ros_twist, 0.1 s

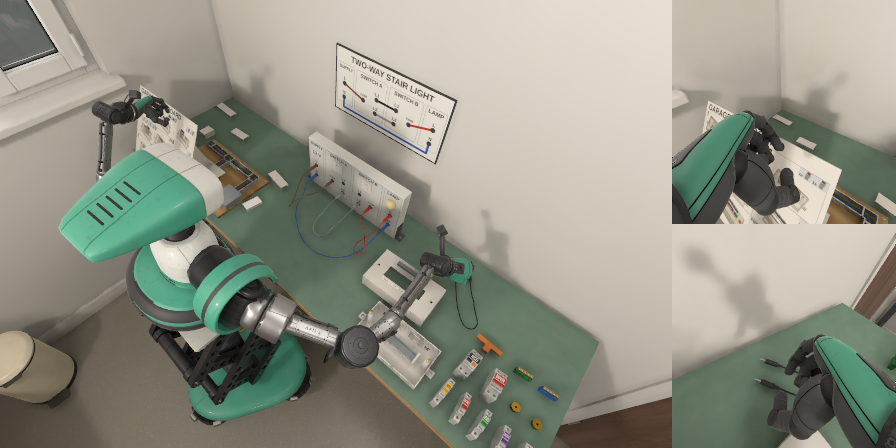R 625 -518 119, 37 26 -89, 57 -82 -1, 14, tips 18 27 106, 17 67 108, 7 44 74, -10 41 66, -22 39 60. L 293 521 346, 57 -25 -78, -56 -81 -16, 13, tips 17 -27 106, 17 -67 107, 7 -43 74, -10 -40 66, -22 -39 60. Base. Camera -85 -618 1146, 45 39 -80, 68 -73 2

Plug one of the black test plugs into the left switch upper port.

right_twist: {linear: {x: 0.000, y: 0.000, z: 0.000}, angular: {x: 0.00, y: 0.00, z: 0.00}}
right_gripper: {position: 0.014}
right_thumb: {thumb_x: 0.000, thumb_y: 0.000, thumb_z: 0.000}
right_index: {index_x: 0.000, index_y: 0.000, index_z: 0.000}
right_middle: {middle_x: 0.000, middle_y: 0.000, middle_z: 0.000}
right_ring: {ring_x: 0.000, ring_y: 0.000, ring_z: 0.000}
right_little: {little_x: 0.000, little_y: 0.000, little_z: 0.000}
left_twist: {linear: {x: 0.000, y: 0.000, z: 0.000}, angular: {x: 0.00, y: 0.00, z: 0.00}}
left_gripper: {position: 0.013}
left_thumb: {thumb_x: 0.000, thumb_y: 0.000, thumb_z: 0.000}
left_index: {index_x: 0.000, index_y: 0.000, index_z: 0.000}
left_middle: {middle_x: 0.000, middle_y: 0.000, middle_z: 0.000}
left_ring: {ring_x: 0.000, ring_y: 0.000, ring_z: 0.000}
left_little: {little_x: 0.000, little_y: 0.000, little_z: 0.000}
cmd_vel: {linear: {x: 0.053, y: -0.155}, angular: {z: 0.00}}
